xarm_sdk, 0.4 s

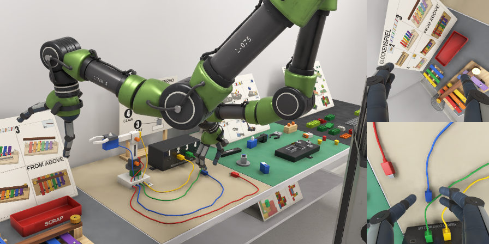R 384 -405 53, 4 -2 -100, 54 84 0, 45, tips 0 -31 145, 12 30 147, -12 30 146. L 715 131 300, 57 -7 -82, -82 -2 -57, 126, tips 0 75 145, 12 -74 147, -12 -74 147. Base. Camera 77 1032 706, 26 -91 -32, -95 -29 5
right.set_servo_cartesian([384.0, -404.5, 53.4, 179.9, 2.6, 147.4])
right.set_gripper_position(301)
right.move_thumb(0.0, -31.5, 145.2)
right.move_index(11.5, 30.3, 146.5)
right.move_middle(-11.5, 30.2, 146.4)
left.set_servo_cartesian([715.2, 130.6, 300.0, -145.0, -4.2, -91.3])
left.set_gripper_position(850)
left.move_thumb(0.0, 75.2, 145.4)
left.move_index(11.5, -74.1, 146.5)
left.move_middle(-11.5, -74.1, 146.5)
base.move(0.0, 0.0, 0.0)

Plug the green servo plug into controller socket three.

right.set_servo_cartesian([378.5, -401.0, 43.8, 180.2, 2.4, 147.0])
right.set_gripper_position(300)
right.move_thumb(0.0, -31.2, 145.1)
right.move_index(11.5, 30.6, 146.7)
right.move_middle(-11.5, 30.1, 146.5)
left.set_servo_cartesian([715.7, 130.2, 299.7, -145.1, -4.2, -91.3])
base.move(-0.1, 0.0, 0.0)
